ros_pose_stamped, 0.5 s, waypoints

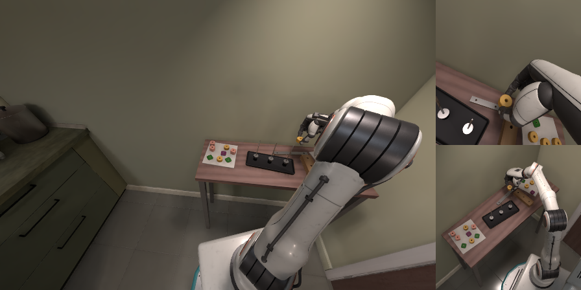R 517 -438 163, 7 15 -99, 93 -36 1, 16, tips 22 41 176, 22 94 178, 9 64 90, -15 60 80, -31 60 72. Base. Camera 22 137 683, 71 -15 -69, -21 -98 0
pose: {position: {x: 0.5174, y: -0.4379, z: 0.1627}, orientation: {x: -0.822, y: -0.563, z: -0.071, w: 0.042}}
gripper: {position: 0.0161}
thumb: {thumb_x: 0.0218, thumb_y: 0.0412, thumb_z: 0.1763}
index: {index_x: 0.0217, index_y: 0.0935, index_z: 0.1776}
middle: {middle_x: 0.0094, middle_y: 0.0637, middle_z: 0.0895}
ring: {ring_x: -0.0146, ring_y: 0.0603, ring_z: 0.0799}
little: {little_x: -0.0313, little_y: 0.0596, little_z: 0.0725}
base: {forward: 0.0000, left: 0.0000, turn_left: 0.000}

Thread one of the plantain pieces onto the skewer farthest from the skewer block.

pose: {position: {x: 0.5329, y: -0.3181, z: 0.2000}, orientation: {x: -0.771, y: -0.630, z: -0.067, w: 0.058}}
gripper: {position: 0.0010}
thumb: {thumb_x: 0.0226, thumb_y: 0.0492, thumb_z: 0.1748}
index: {index_x: 0.0227, index_y: 0.0856, index_z: 0.1759}
middle: {middle_x: 0.0094, middle_y: 0.0639, middle_z: 0.0896}
ring: {ring_x: -0.0149, ring_y: 0.0606, ring_z: 0.0798}
little: {little_x: -0.0307, little_y: 0.0595, little_z: 0.0723}
